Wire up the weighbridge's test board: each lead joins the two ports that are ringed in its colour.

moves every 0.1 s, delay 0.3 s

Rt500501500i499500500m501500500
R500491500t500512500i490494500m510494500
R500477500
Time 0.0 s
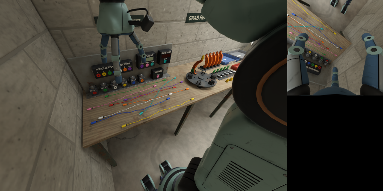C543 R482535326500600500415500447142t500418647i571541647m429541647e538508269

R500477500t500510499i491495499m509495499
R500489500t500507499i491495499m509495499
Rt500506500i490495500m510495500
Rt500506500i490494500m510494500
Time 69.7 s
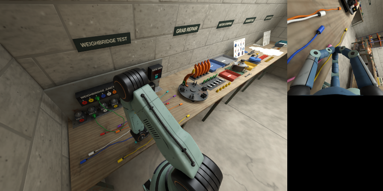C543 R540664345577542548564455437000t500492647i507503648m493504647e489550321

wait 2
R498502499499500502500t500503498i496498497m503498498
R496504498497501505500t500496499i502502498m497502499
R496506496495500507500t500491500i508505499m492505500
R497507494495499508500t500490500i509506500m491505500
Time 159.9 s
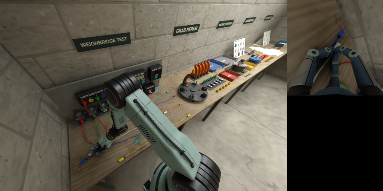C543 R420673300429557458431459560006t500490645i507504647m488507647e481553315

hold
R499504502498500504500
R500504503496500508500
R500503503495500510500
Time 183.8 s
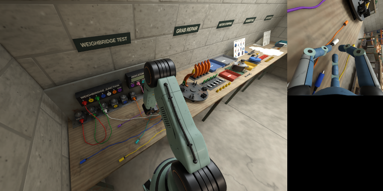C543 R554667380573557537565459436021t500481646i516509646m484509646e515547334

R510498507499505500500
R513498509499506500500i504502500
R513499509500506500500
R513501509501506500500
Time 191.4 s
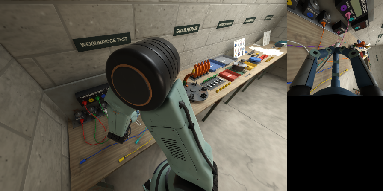C543 R480627355512541590588454509002t500490647i506503645m492507647e501520288

R469495506500481500500
R470495507500481500500
R471495509500481500500
R473495511500481500500
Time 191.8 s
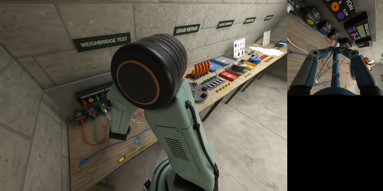C543 R467625357490541591584454530002t500490647i506503645m492507647e503519287

R475496512500482501500
R477497514500484501500
R478499516501486500500
R481503519501491500500
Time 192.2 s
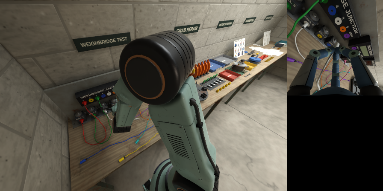C543 R454623361466541585572454551002t500490647i506503645m492507647e506518289

R484506520500495500500
R488506518
R492505513
R496503507
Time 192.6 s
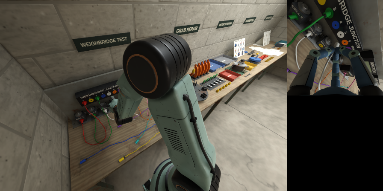C543 R444624369452541578562454563002t500490647i506503645m492507647e506521296

hold
hold
hold
hold
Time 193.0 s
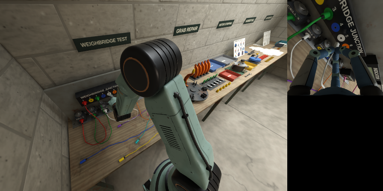C543 R442626372451541577562454563002t500490647i506503645m492507647e504523299

hold
R497500504500501501500
R495500508499502500500
R493500511499503500500
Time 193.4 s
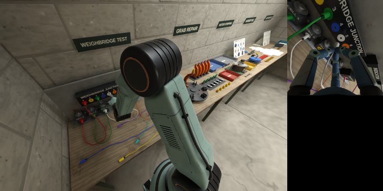C543 R442626372451541577562454563002t500490647i506503645m492507647e504523299

R493500512499503500500
R493500511500502500500
R494500509
R495500508
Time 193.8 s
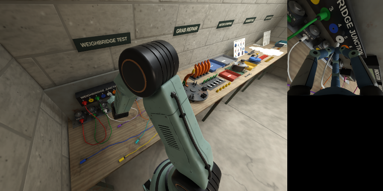C543 R440626376454541578564455562002t500490647i506503645m492507647e503524299

R496500507
R498500504
hold
hold
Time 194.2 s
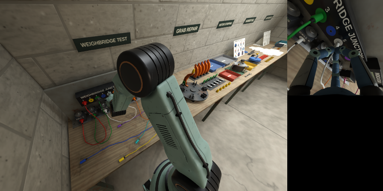C543 R437626380455541579565455561002t500490647i506503645m492507647e501526301

hold
R499501503506500503500t500506497i495497497m508494495
R498502503511499506500t500507497i494497497m509493495
R497502503513498507500
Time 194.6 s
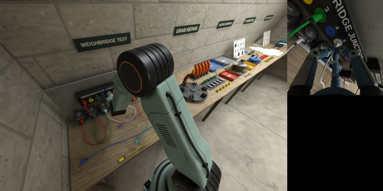C543 R437626381455541579565455561002t500490647i505503645m492507647e501526302

R497502504514498508500t500506497i496498498m507494496
R497502505514498509500
R496502505513498508500
R494500507509499505500
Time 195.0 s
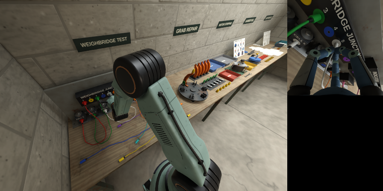C543 R437626381451526583568451555001t500490647i504503645m491506647e497530305

R492499510
R490499513
R489499515501499501500
R489499515
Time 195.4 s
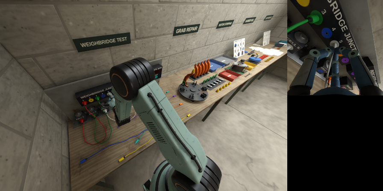C543 R437626382448510585571450549001t500490647i504503645m491506646e492538311

hold
R491499511
R494499507
R496500504
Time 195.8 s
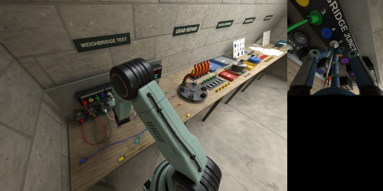C542 R436626383448510585571450549001t500490646i504502644m490506645e491538312

R497500502
R498500500
R499499499
hold
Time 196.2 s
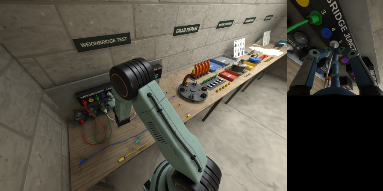C543 R437626382448510585571450549001t500490647i503502644m491506646e492538311

hold
R499500500
Rt500502498i502501500m505496497
Rt500496500i508505502m498500499
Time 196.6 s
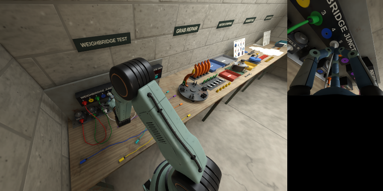C543 R437626381448509585571450549000t500490646i503502644m490506647e492538310

Rt500492500i512507502m494502499
Rt500492501i511506503m493503500
Rt500494500m494503500
Rt500498500m497502500
hold
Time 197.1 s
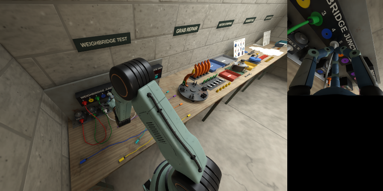C543 R437626381448509585571450549012t500485646i511506645m488507646e492538310

R501499499i501501500
R503493496
R505488492
R510487483498500499500
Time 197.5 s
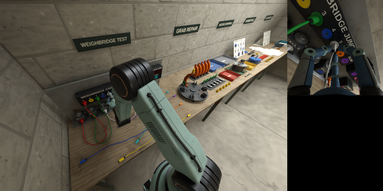C543 R437626381448509585571450549021t500481647i516509647m484510646e492538310

R515488474496500497500
R521490466493500496500
R524492463492501495500
R517496472491506495500
